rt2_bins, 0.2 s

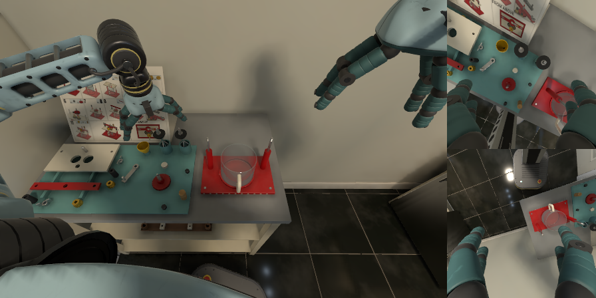R 403 -118 420, 0 0 -100, 0 100 0, 112, tips 19 -66 131, 19 66 131, -19 66 131, -19 -66 131. L 418 321 240, 16 15 -98, 71 -70 1, 112, tips 19 80 122, 19 -80 122, -19 -80 123, -19 80 122. Base. Camera 125 24 584, 60 19 -78, 30 -95 0

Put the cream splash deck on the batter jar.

0 128 128 128 128 128 128 0 128 128 128 128 128 128 128 128 128 128 128 128 119 168 128 123 132 161 0 128 128 128 128 128 128 128 128 128 128 128 128 128 128 128
